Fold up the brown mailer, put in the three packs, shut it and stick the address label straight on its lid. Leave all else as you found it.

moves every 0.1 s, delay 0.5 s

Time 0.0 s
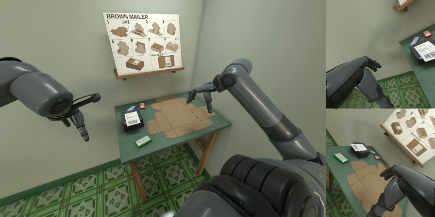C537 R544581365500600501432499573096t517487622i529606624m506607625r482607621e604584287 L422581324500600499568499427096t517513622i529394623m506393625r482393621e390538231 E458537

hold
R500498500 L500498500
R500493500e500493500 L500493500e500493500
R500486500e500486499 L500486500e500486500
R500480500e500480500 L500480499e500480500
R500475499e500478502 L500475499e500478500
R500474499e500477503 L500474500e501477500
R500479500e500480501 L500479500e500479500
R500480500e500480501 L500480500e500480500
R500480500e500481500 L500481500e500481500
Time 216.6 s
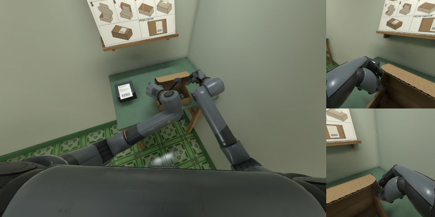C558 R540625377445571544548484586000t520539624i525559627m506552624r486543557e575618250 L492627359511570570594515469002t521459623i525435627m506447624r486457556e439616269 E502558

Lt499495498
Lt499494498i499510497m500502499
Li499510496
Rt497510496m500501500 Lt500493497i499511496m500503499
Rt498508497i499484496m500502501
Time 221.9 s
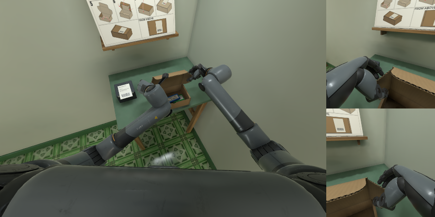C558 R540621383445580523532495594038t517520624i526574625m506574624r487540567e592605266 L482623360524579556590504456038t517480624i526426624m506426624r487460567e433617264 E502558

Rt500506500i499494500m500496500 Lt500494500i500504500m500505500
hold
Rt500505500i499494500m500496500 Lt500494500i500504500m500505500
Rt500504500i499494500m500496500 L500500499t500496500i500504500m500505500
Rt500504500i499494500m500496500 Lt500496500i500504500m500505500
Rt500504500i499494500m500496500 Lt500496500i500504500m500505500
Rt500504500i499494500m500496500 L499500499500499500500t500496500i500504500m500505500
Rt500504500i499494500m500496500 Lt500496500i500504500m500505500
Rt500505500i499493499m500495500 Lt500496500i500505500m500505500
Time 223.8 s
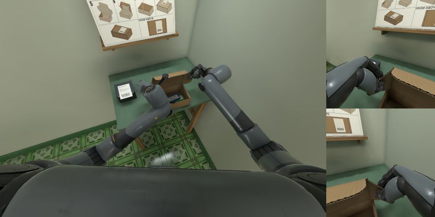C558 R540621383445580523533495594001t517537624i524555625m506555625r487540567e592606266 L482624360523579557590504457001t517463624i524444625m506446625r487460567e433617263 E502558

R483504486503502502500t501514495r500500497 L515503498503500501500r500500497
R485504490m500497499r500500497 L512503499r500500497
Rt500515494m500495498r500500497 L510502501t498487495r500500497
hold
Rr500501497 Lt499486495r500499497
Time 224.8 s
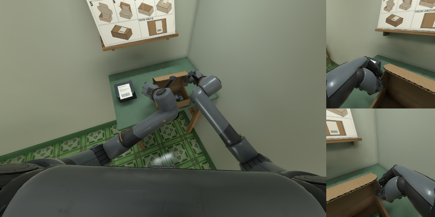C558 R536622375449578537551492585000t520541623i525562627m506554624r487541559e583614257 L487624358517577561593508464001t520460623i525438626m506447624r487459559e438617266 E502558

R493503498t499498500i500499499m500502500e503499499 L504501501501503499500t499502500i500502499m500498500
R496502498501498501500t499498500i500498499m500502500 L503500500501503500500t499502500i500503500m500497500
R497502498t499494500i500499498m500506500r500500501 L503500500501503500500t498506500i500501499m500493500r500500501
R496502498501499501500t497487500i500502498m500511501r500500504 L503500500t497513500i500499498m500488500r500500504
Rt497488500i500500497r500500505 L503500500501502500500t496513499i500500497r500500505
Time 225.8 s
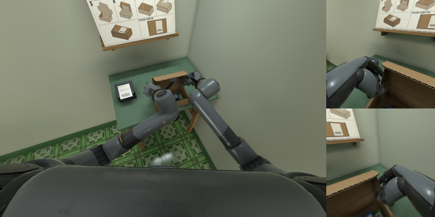C558 R533623373447576538550492586025t518528623i526573625m506566625r487540563e583614255 L490625358521576562591508460027t518474623i526427625m506434625r487460563e437617265 E502558

Ri499493499 L501499500i499506499
Ri499493500 Li499507499
hold
hold
R498501500500500500500i499494499 Li500505500
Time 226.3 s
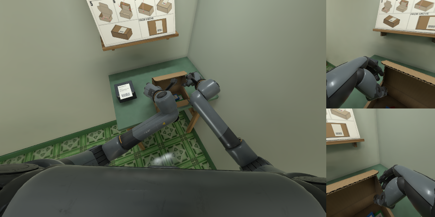C558 R533623373446575539550491586027t517526623i526571624m506568625r487540566e583614254 L490625358521575563591509459029t517475623i526428624m506432625r487460566e437617264 E502558

hold
hold
hold
hold
R502506494506500502500 L501506495506500502500i500503500
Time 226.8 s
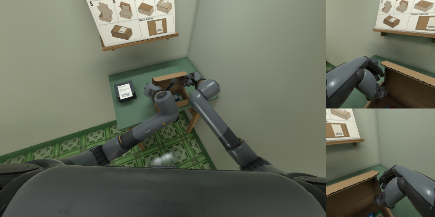C558 R533623373447575539550491586026t517526623i525568625m506568625r487540566e583614254 L490625358521575563591509459027t517475623i526431624m506432625r487460566e436617264 E502558

R506511489512500504500i500496499 L502511489511500504500
R507514486514500504500 L503514486514500505500i500501500
R506514487515500504500 L503515487514500505500
R504517489515500505500i500499500 L503517490514500505500i500500499
R502518490514500505500 L503518491514500504500
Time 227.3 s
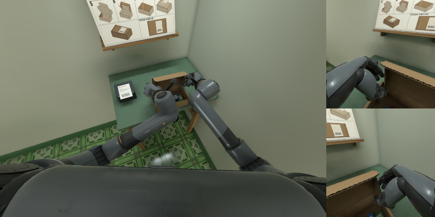C558 R534625372445572543551487585025t517526623i525566624m506568625r487540566e583615251 L490626356519572567591513460026t517475623i525433625m506432625r487460566e436617263 E502558

R501519491514500505500i500501500 L503519491514501504500i500499500e495499500
R501518492514500504500 L502517492513501504500i500499500
R500513494509500503500 L501510496508500502500
hold
Ri500501500
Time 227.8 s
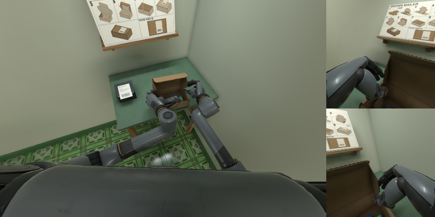C558 R536631367441555559553471580025t517526623i525566624m506568625r487540566e572620233 L491633351514555582589529466026t517475623i525433624m506432625r487460566e432618259 E502558

hold
hold
hold
R503487503493500497500t499498500i500502500m500502500 L488488501493502499500t500502500i500498500m500498500
R507474506486500495500 L477476502485503497500
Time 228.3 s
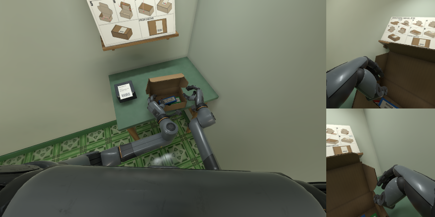C558 R537636365438544565554463576025t517526623i525567624m506568625r487540566e558622227 L492638350512545589588537469026t517475623i525432624m506432625r487460566e431618259 E502558

R508469506483500494500 L473470501483504496500
R508471506483500494500t500499500 L474470501483505496500e476494494
R506472507483500494500 L474472503483504496500e481493498
R504475508484500494500e535477539 L476476504484504496500e487494500
R499484509487499495500 L483485507488503497500
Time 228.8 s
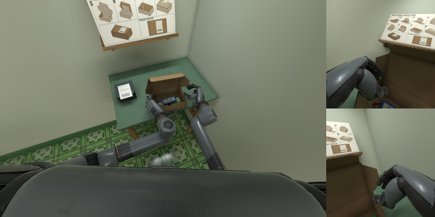C558 R538631366440553561553469579028t517524623i526569624m506570625r487540566e572620231 L487633350515554583588531463029t517476623i526430624m506430625r487460566e426617257 E502558

R495495509491500497500 L492495510492502498500
R489506511495500498500 L500505515496501499500
R486513511 L505513516
R490511507 L504510511
L502504504
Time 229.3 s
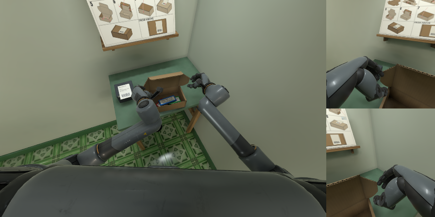C558 R540618370447574541551489586030t517524623i526569624m506570625r487540566e594609250 L475621352527575561586510450030t517477623i526430624m506430625r487460566e417614256 E502558

hold
hold
hold
R500500501
hold
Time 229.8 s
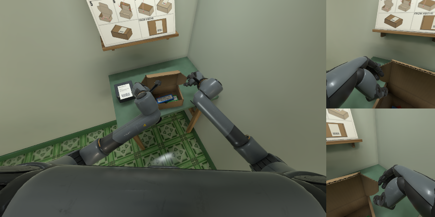C558 R536622373448576539551491586030t517524623i526570624m506570625r487540566e591610256 L476624357528576559586509449030t517477623i526430624m506430625r487460566e420615259 E502558

R500499501
hold
hold
hold
L497492491
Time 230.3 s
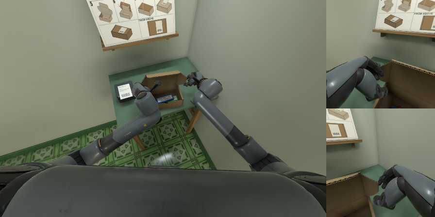C558 R536622373448576539551491586030t517524623i526570624m506570625r487540566e591610256 L476624357528576559586509449030t517477623i526430624m506430625r487460566e420615259 E502558

R500498501 L493484484499500500500
R501491502499499500500 L486480489e489497496
R501486504498498499500 L481482500499501500500e486494501
R500488506498498499500 L482488509498502500500
R498492507498499499500 L486496514
R496500506 L494506514
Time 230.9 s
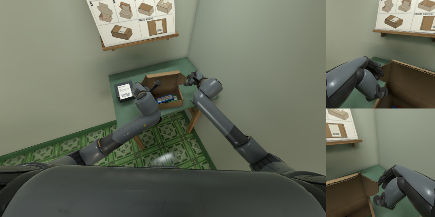C558 R536622374448576539551491586030t517524623i526570624m506570625r487540566e590610256 L475622354528576559586508449030t517477623i526430624m506430625r487460566e418615257 E502558

R493507505 L502513514
R492512505500499500500 L507517514500500500500
R492512505 L507517513
R495508503 L505511508
R498502501 L502504502
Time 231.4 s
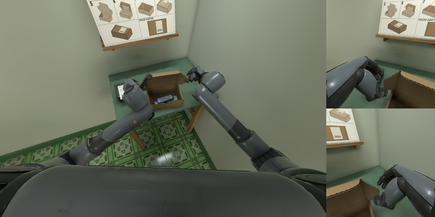C558 R536617376448578536548492587030t517524623i526570624m506570625r487540566e591608262 L467616356529577557585507447030t517477623i526430624m506430625r487460566e414612258 E502558

L500500499
hold
hold
hold
hold
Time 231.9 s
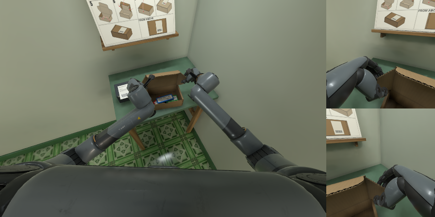C558 R532622379448578535548493588030t517524623i526570624m506570625r487540566e589609263 L470624362529577556585507447030t517477623i526430624m506430625r487460566e417613260 E502558

R499500499
hold
hold
hold
R501500500t500505500i500496500m500494500 Lt500495500i500503500m500505500
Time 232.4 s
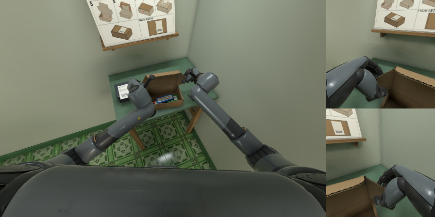C558 R532622379448578535548493588030t517524623i526570624m506570625r487540566e589609263 L470624362529577557585507447030t517477623i526430624m506430625r487460566e417613260 E502558

L499500500
R501499500500499500500i500496500m500494499 L499500500500501500500i500503500m500505500
Rt500501500i500499500m500499499 Lt500496500i500503500m500503500
R501500501500499500500t501509498i500496499m500495498r500500499 L499500501i500503500
R501500501500499500500t500501500i500499500m500499500r500500501 Lt500501500i500499500
R501500501500499500500t500506499i500497500m500498500r500501500 L499500500500501500500t501492498i500503499m500505498r500499499
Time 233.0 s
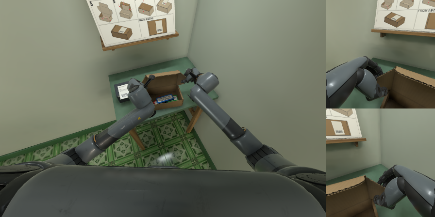C558 R532622378448578535548492588023t517527623i525567624m506566625r487540566e589609263 L469624362529577557585507447024t517473623i525432624m506434625r487460566e417613260 E502558

R501499500500499500500t502518494i499491498m500492497r500500498 Lt500499500i500501500m500501500r500500501
Rt500499500i500501500m500500501r500500501 Lt501495499i500502500m500503499r500499500
Rt499492502i500503501m500504502r500500501 Lt501487496i500506499m500506498r500500498
Rt499488503m500506502r500500501 Lt500502501i500500501m500498501r500500501
Rt500495502m500503501 Li500499501r500500501
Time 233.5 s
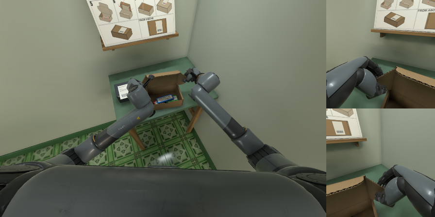C558 R532622379447578534546493589014t517532623i525563624m506562624r487540567e589608263 L469624363529577556584507446017t517469623i525435624m506438624r487460566e416613260 E502558

R499501499 L501500500t499509503
R495502494501505500500t500501500 L505501498501498500500m500498500e503500503
R491502488501510501500m500499499e487511490 L510501496501497500500
R488502486501510502500e486511490 L513501495501496500500
R486502487501507501500 L515501496502497500500
